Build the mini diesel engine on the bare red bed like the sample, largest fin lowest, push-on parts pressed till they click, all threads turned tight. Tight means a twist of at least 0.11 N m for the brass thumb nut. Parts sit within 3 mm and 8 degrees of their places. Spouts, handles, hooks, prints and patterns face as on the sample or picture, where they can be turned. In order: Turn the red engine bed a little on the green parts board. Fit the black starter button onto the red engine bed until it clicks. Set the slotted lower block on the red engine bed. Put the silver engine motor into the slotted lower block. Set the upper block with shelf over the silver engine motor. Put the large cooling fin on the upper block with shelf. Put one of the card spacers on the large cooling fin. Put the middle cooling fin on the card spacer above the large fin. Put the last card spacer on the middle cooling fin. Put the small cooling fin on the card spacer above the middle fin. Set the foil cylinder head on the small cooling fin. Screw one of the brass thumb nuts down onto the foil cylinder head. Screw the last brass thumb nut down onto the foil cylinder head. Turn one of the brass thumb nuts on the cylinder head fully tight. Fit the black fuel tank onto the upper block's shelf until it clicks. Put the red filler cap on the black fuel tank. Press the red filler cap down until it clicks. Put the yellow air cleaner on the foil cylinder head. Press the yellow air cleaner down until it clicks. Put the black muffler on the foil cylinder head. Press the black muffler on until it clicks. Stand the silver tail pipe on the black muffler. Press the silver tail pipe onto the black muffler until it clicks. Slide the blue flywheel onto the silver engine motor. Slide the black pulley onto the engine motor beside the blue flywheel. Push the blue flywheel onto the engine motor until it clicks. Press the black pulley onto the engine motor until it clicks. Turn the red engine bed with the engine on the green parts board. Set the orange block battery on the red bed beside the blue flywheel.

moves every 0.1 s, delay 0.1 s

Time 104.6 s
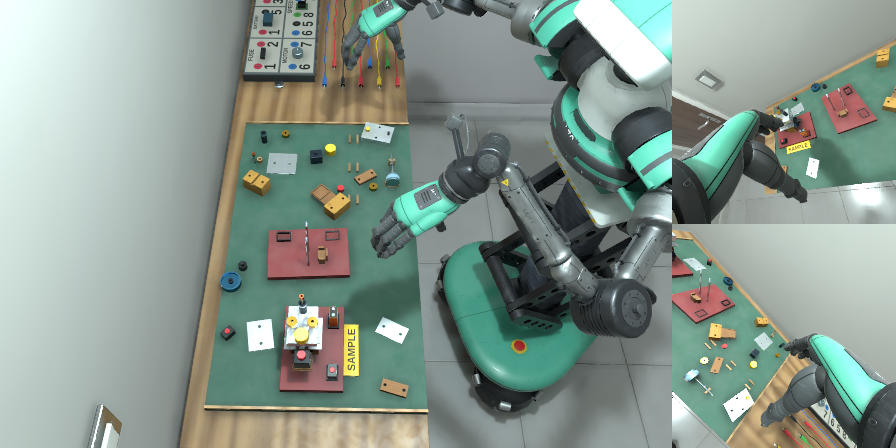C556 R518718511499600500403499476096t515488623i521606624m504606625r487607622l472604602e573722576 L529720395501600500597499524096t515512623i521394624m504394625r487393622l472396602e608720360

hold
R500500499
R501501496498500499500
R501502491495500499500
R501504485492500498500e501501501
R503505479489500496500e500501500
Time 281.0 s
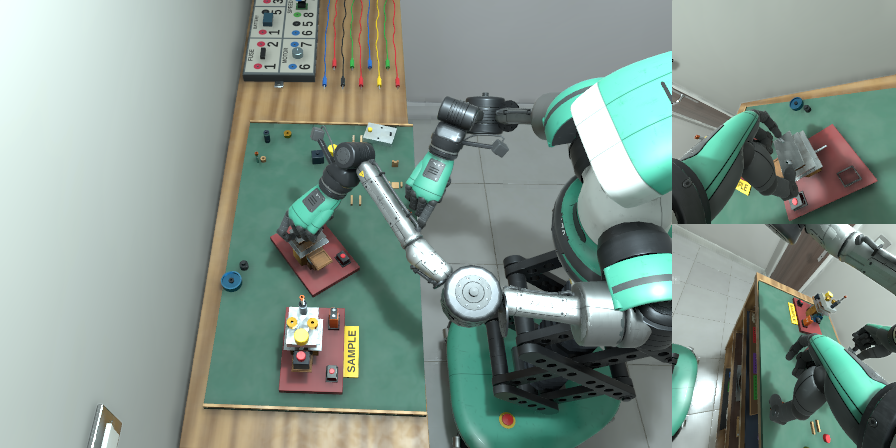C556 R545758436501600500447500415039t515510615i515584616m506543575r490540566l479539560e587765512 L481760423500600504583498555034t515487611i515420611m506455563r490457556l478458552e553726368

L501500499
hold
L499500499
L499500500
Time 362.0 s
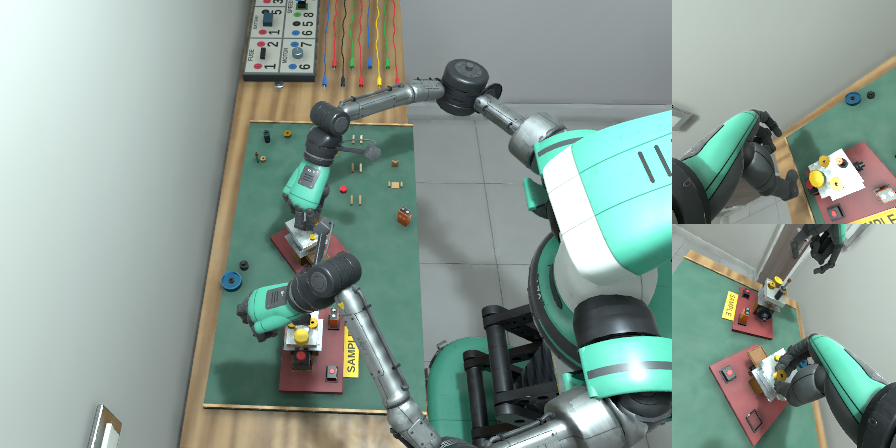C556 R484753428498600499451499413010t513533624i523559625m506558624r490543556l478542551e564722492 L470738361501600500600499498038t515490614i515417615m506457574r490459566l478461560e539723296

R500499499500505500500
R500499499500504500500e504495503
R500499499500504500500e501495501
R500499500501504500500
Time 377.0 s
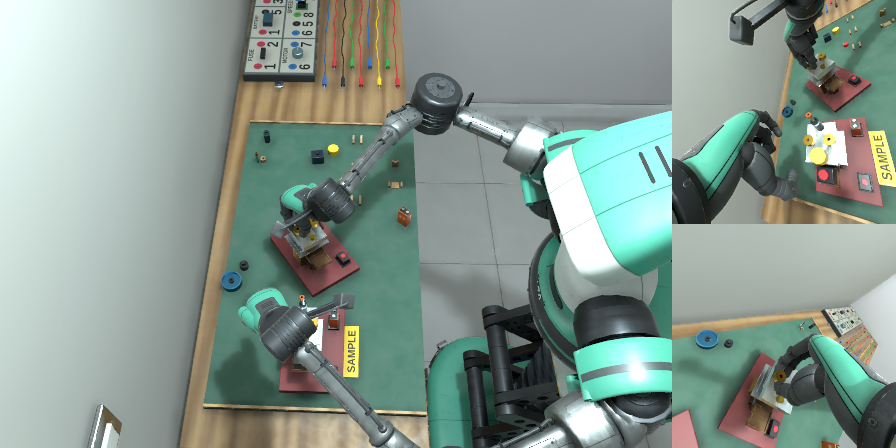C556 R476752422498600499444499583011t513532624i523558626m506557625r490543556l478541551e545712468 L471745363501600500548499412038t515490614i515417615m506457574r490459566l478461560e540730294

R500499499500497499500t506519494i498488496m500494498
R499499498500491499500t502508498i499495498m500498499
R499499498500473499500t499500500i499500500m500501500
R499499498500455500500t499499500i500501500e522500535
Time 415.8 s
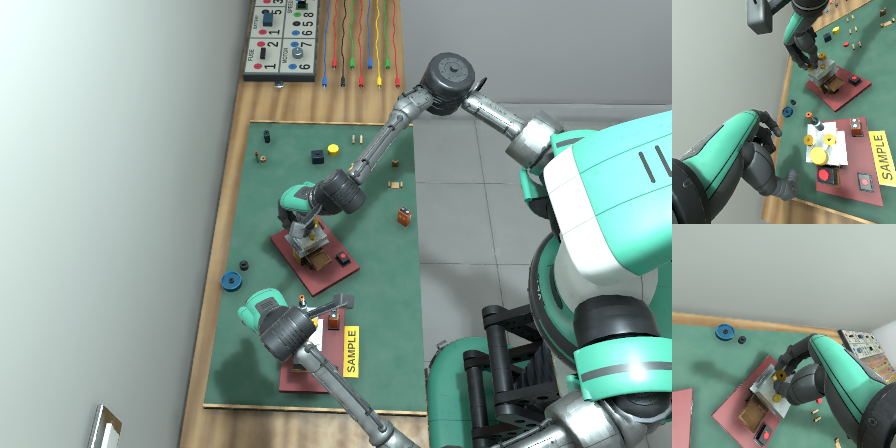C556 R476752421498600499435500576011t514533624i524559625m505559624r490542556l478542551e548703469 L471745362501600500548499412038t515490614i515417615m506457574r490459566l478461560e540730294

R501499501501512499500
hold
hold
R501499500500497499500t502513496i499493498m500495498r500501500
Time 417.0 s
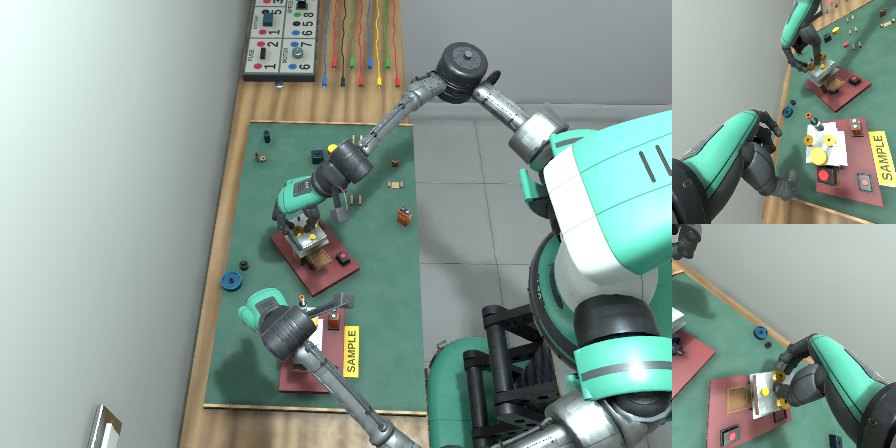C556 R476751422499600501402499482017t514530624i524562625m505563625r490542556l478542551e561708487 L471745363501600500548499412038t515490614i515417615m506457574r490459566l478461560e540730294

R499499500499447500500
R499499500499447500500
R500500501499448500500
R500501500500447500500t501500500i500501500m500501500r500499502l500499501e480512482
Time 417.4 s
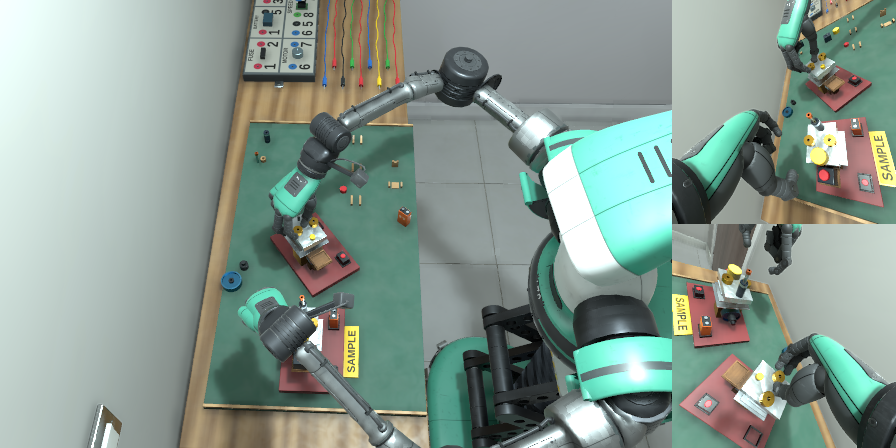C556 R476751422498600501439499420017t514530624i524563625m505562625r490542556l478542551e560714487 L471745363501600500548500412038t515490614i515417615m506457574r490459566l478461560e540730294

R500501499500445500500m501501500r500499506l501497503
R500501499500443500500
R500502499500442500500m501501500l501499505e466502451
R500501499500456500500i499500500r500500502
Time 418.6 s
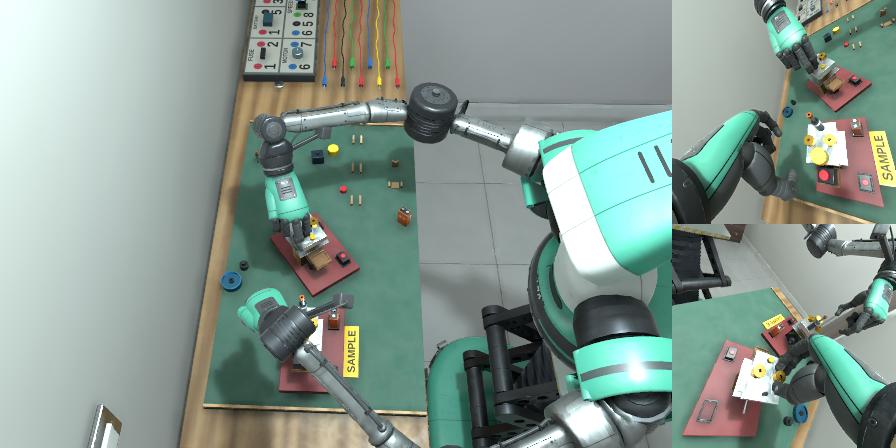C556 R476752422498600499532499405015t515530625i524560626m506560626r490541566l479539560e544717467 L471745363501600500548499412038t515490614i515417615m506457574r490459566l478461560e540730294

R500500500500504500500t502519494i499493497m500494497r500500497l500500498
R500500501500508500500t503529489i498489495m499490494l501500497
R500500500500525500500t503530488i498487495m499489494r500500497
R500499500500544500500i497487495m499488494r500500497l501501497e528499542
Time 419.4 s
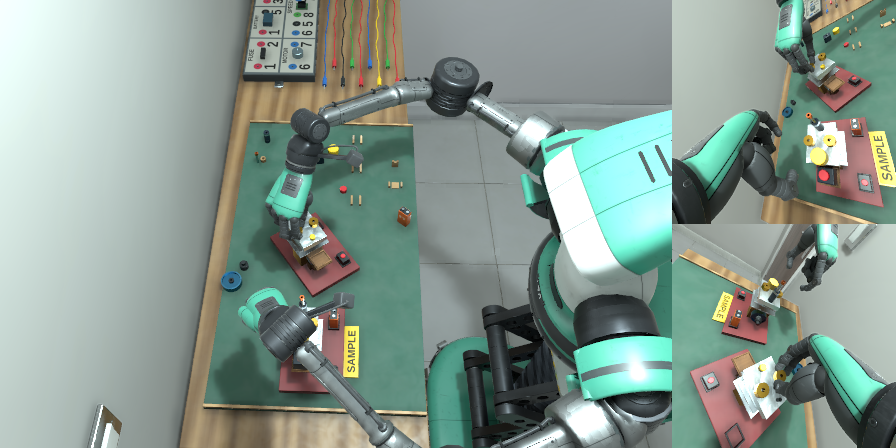C556 R476752422498600500442499418011t515534624i524559625m507560625r490540560l479540554e559714487 L471745363501600500548499412038t515490614i515417615m506457574r490459566l478461560e540730294

R501499499499551500500r500501497l500501498
R500499499499550500500l500501498
R500499499499552500500
R500499499500555500500t506527489r500501499l500501499e486483483
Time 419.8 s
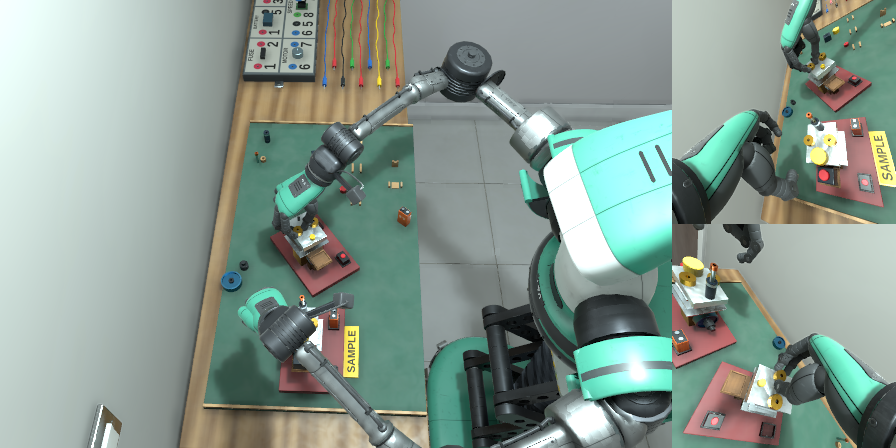C556 R476752422498600500403498476010t513534624i525559625m506560625r490541557l478541552e562709488 L471745363501600500548499412038t515490614i515417615m506457574r490459566l478461560e540730294

R500499499500557500500
R500499499500558500500
R500499500500558499500r499501499l500500499e470488459
R500499500500558499500
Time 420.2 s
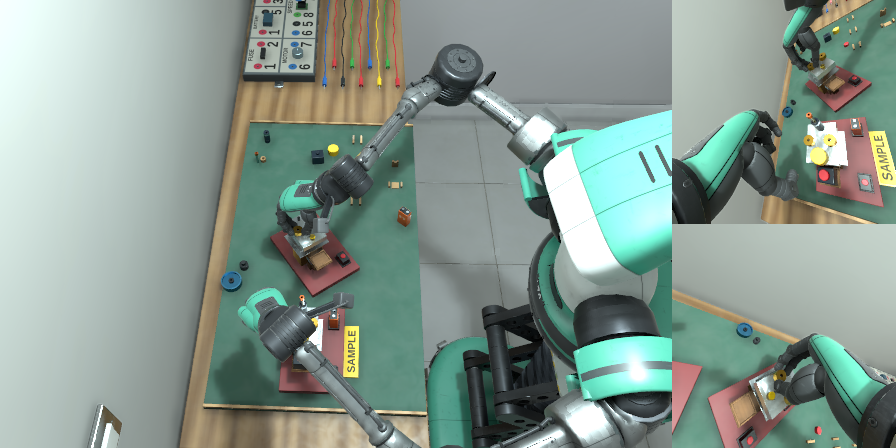C556 R476752422498600498415499553010t514534624i525559625m506560625r490542556l478542551e552703476 L471745363501600500548499412038t515490614i515417615m506457574r490459566l478461560e540730294

R500499500501546499500
R500499500501525499500
hold
hold
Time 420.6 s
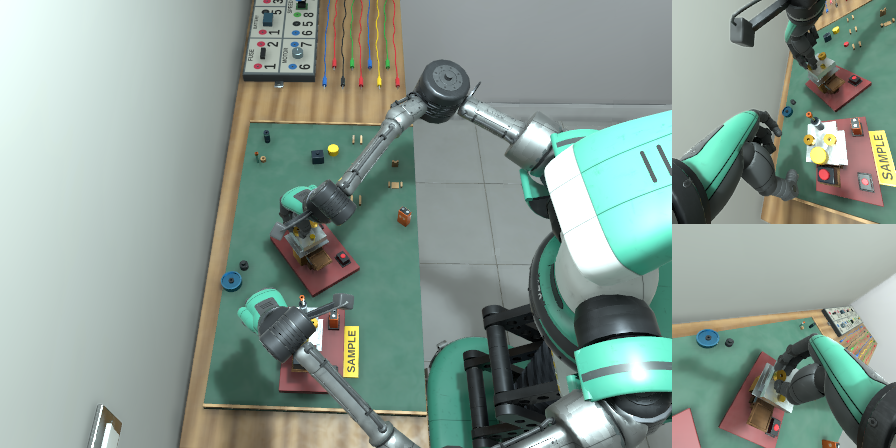C556 R476753421498600499444500583010t513534624i525558625m506560625r490543556l478542551e547702467 L471746362501600500548499412038t515490614i515417615m506457574r490459566l478461560e541730294

Rt508527488
R501499500501499499500t504514496i498493498m500494498
R501499500501496500500t499500500i500499500m500500501
R501498500500483500500t499499500i500501500m500501500e508497514
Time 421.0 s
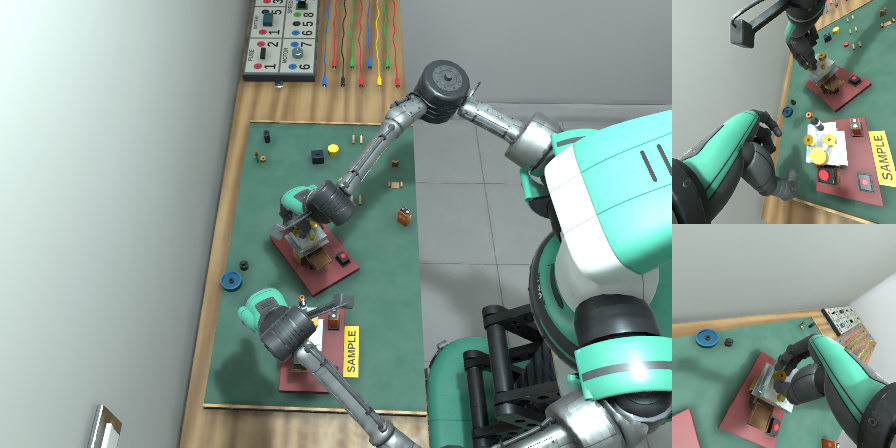C556 R476752421498600500442499581012t514533624i525559625m506561625r490543556l478542551e547702467 L471745362501600500548499412038t515490614i515417615m506457574r490459566l478461560e541730294

R500498500500464499500t499499499i500501499m500501499
R501498500500449499500t500499499i500502499m500502499e524505539
R501498501500443500500t500498500i500502500m500502500
R501498501500442500500m500502500e527511536
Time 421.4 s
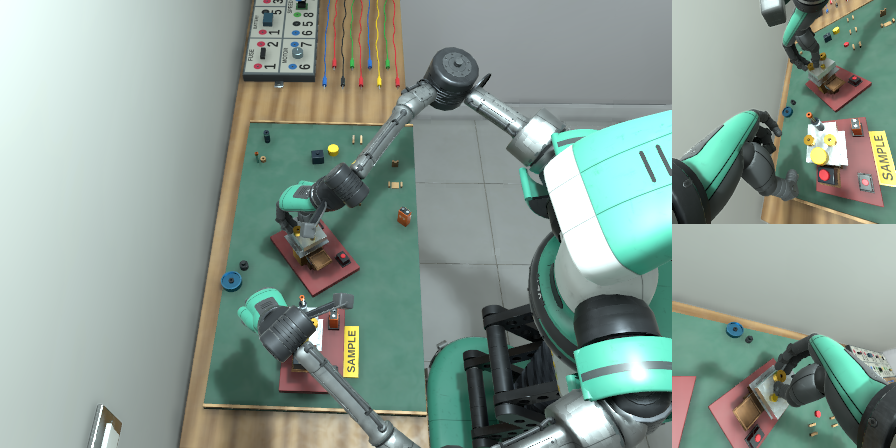C556 R476752422499600500405499532017t513531624i525562625m506563625r490543556l478542551e555704480 L471745363501600500548500412038t515490614i515417615m506457574r490459566l478461560e540730294

R501499500500443500500t500498500m500501500r500499501l500499501
R500499500500445500500t501499500i499500500m500499500r500498503
R499499500499447500500t501500500i499501500m500499500r501497503l501497503
R499499501499449500500r500499505l501499505
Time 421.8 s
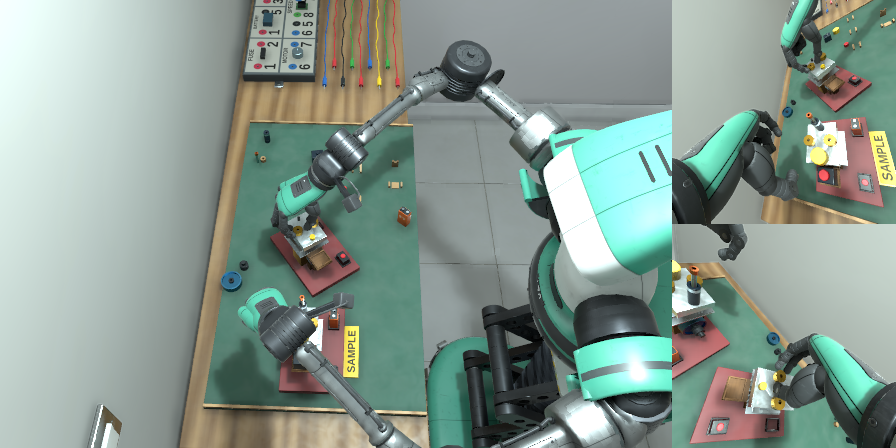C556 R476751422499600501410499456019t514529624i524563625m506563625r490540558l478540552e562710489 L471745363501600500548500412038t515490614i515417615m506457574r490459566l478461560e540730294

R500500500499449500500r500500504e493512496
R500501500499448500500t501500500m500501500r500500503l501499503
R499501500500446500500r500500502l500500502
R499501500500444500500r500500502
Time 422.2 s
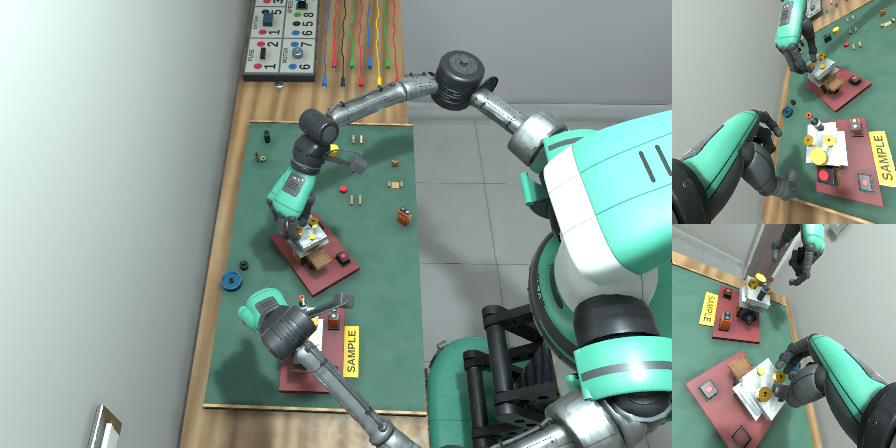C556 R476752422498600500462499407019t515529624i524563625m506564625r490540563l479539557e556715484 L471745363501600500548499412038t515490614i515417615m506457574r490459566l478461560e540730294

R500501499500443501500r500500502l500500502e466505458
R501501499500446500500r500500502
R501500499500465500500r500500502l501500502
R501500499501485500500
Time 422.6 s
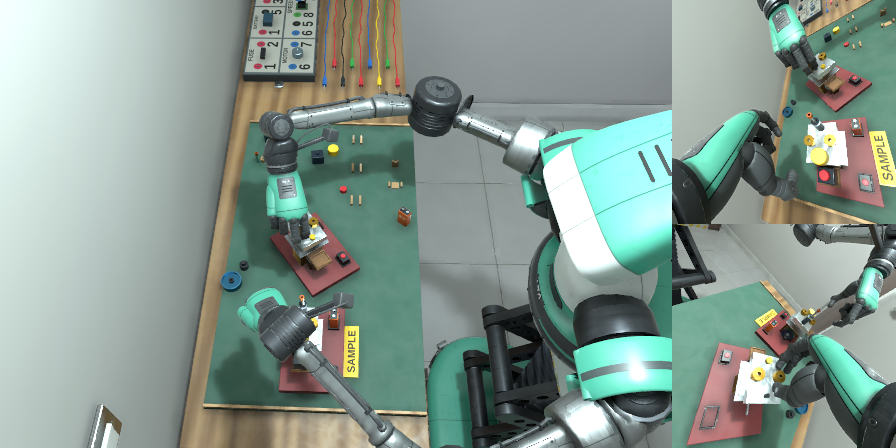C556 R476752421498600498530499405020t515529624i524563625m506564625r490540565l478539559e545717468 L470745362501600500548499412038t515490614i515417615m506457574r490459566l478461560e540730294

Rt500501500
R501500501501500500500
hold
hold
hold
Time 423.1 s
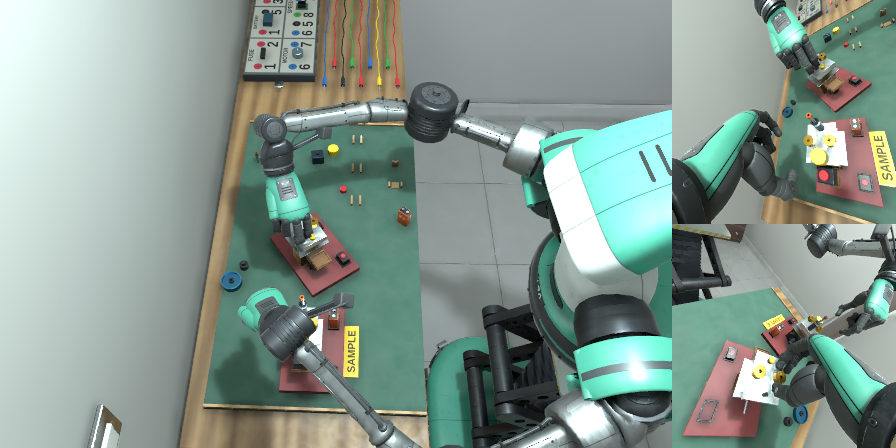C556 R476753422498600499532500405020t515529624i524563625m506564625r490540566l479539560e544716467 L471745362501600500548499412038t515490614i515417615m506457574r490459566l478461560e540730294

R500501500
Rt500501500
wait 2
Ri500498500m500498500
Ri500496500m500496500
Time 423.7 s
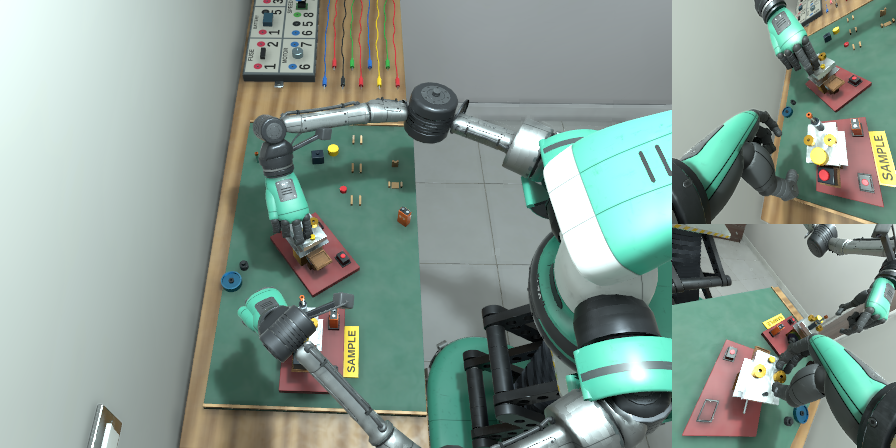C556 R476753422498600499532500405019t515529625i524563625m506564625r490540566l479539560e544717467 L471745363501600500548499412038t515490614i515417615m506457574r490459566l478461560e540730294

Rm500496500
Ri500496500m500495500
R500500500500501500500t500504499i499500500m500499500
Rt501516495i498495498m500495497r500500498l500500498
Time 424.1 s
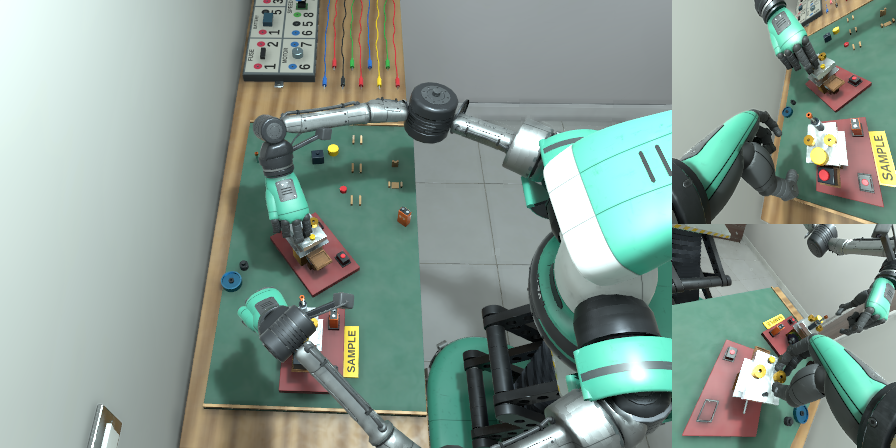C556 R476753422498600499532500405015t515529625i524559625m506559625r490540566l479539560e544717467 L471745362501600500548499412038t515490614i515417615m506457574r490459566l478461560e540730294

Rt503528489i498489495m500490494r500500497
Rt503531487i498486494m499487493l501500497
R501499499500502500500m499488494r500500497
R501499499500504500500i497486495r500500497l501501497
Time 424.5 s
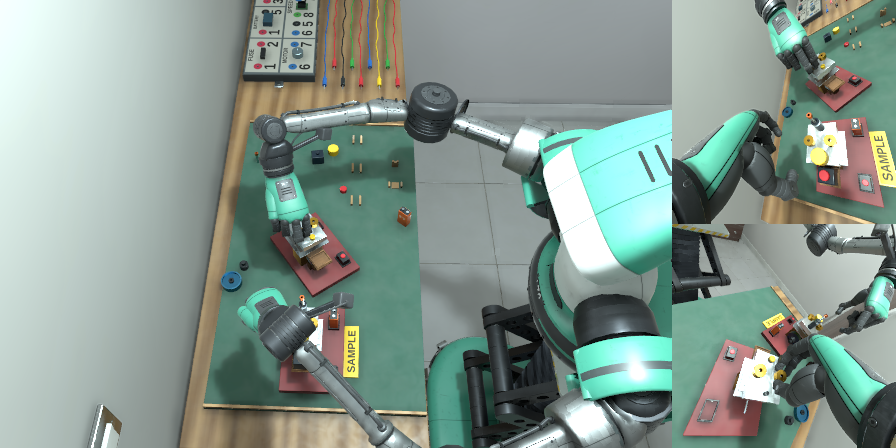C556 R476753422498600499531500405010t515533624i524558624m505558624r490540563l479539557e544717468 L470745363501600500548499412038t515490614i515417615m506457574r490459566l478461560e540730294

R501499499500507500500i497487495m500488494
R500499498500510500500m500487494r500500497l500500498
R500499499500512500500l500500498
R500499499499513500500r500501497l500500498
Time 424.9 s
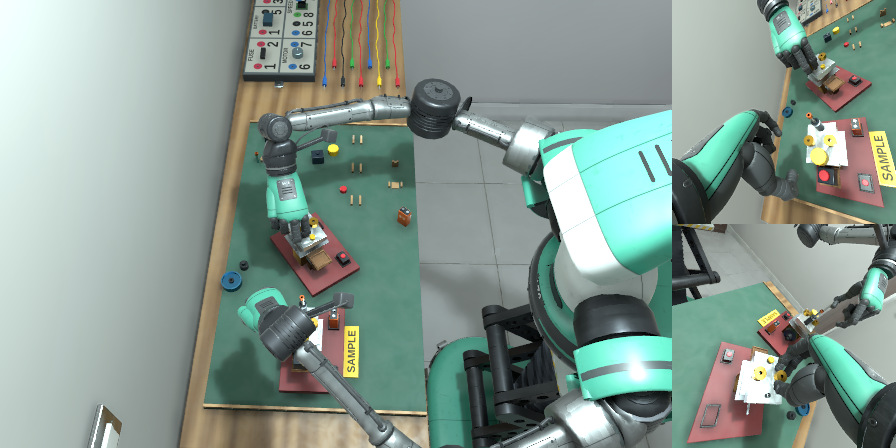C556 R476753422498600499518500402011t514533624i524558624m506559624r490540559l479540554e546717471 L471745363501600500548499412038t515490614i515417615m506457574r490459566l478461560e540730294

R500499499499514500500e510497515
R500499499500514500500r500501498l500501498
R500499499500513501500
R500499499500513501500t508529487r499501499
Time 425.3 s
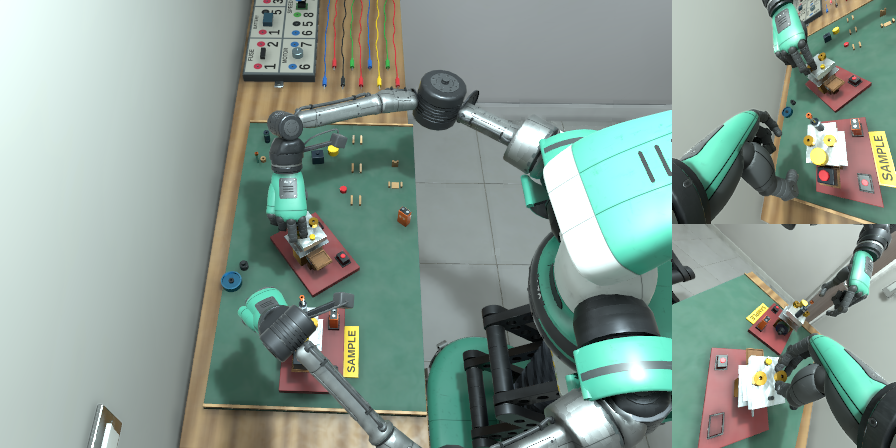C556 R476753422498600499499499400010t511533623i524557624m506559624r490541557l478541552e550716477 L471745363501600500548499412038t515490614i515417615m506457574r490459566l478461560e540730294

R500499499500513500500
R500498499500513500500
R500498499500513500500t510529488r500502499l500501500
R500499499500513500500
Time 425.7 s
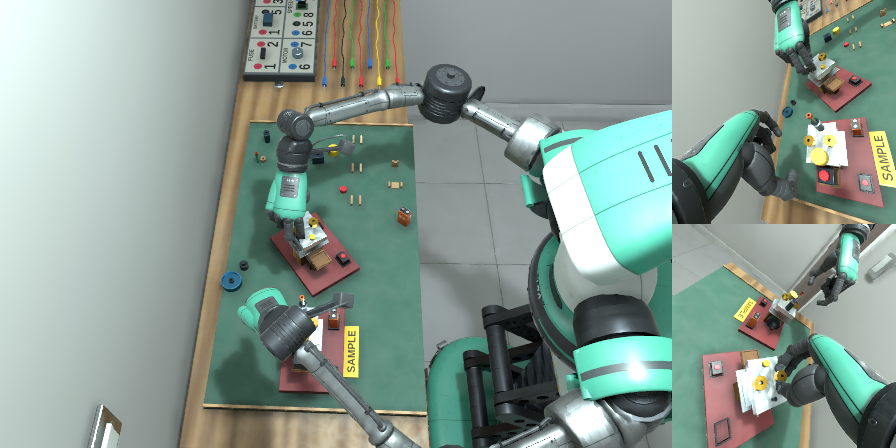C556 R476753422498600500481499402010t512534623i524558624m505559624r490542556l478541551e553716481 L471745363501600500548499412038t515490614i515417615m506457574r490459566l478461560e540730294

R500499499500513500500
R501499499500513500500
R501499499500514500500
R501498498500514500500
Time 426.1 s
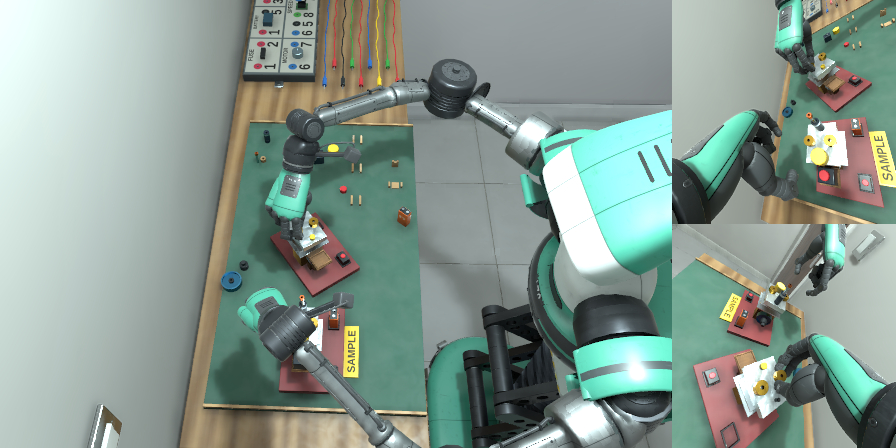C556 R476753422498600500463499407010t513533624i524558625m505558624r490543556l478542551e556716484 L470745363501600500548499412038t515490614i515417615m506457574r490459566l478461560e540730294

R501498499500513500500e508494507
R501498499500512501500
R501498499500508501500t509529487i497486494
hold
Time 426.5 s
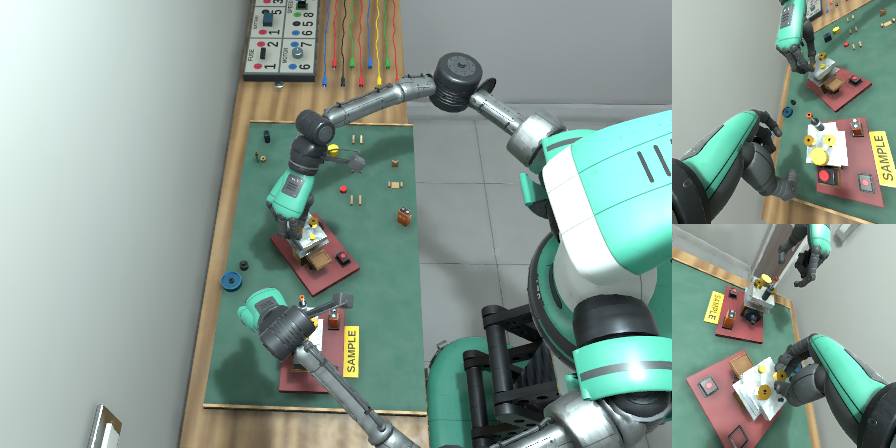C556 R476753422497600500449498414010t513534624i524558625m505558624r490543556l478542551e559714487 L470745363501600500548499412038t515490614i515417615m506457574r490459566l478461560e540730294

hold
R501498498500505500500
R501498498500510500500
R501498498500513500500
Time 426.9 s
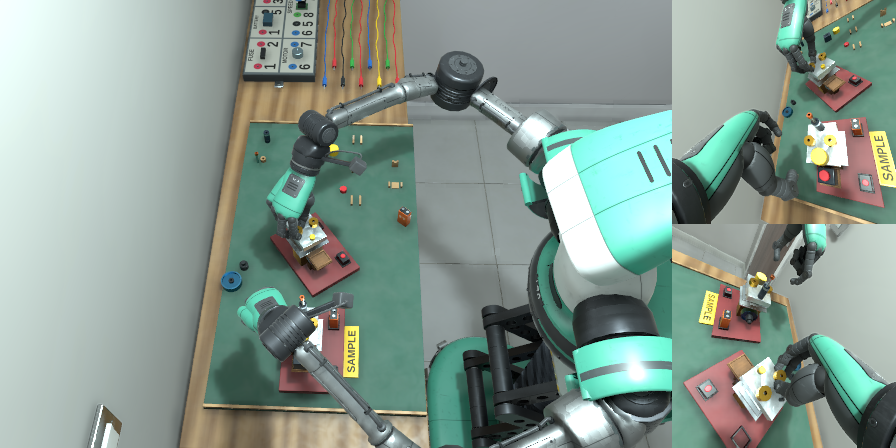C556 R476753422497600500443498418010t514533624i525558625m505558624r490543556l478542551e560714487 L470745363501600500548499412038t515490614i515417615m506457574r490459566l478461560e540730294

R501498498500513500500
R501498498500513500500
R501498498500513500500
R501498498500513500500
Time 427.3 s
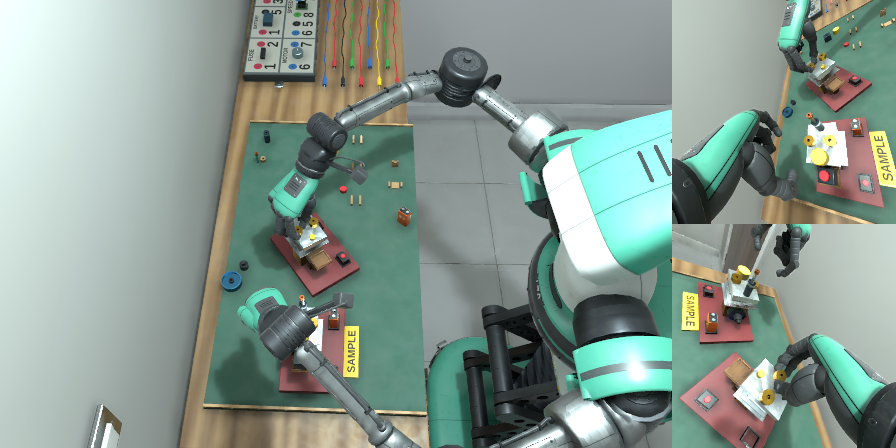C556 R476753422498600500429498430010t514533624i525558625m505558624r490543556l478542551e561713489 L470745363501600500548499412038t515490614i515417615m506457574r490459566l478461560e540730294

R501498498500514500500
R501498498500514500500e503492501
R501498498500512500500
R501498498500508500500
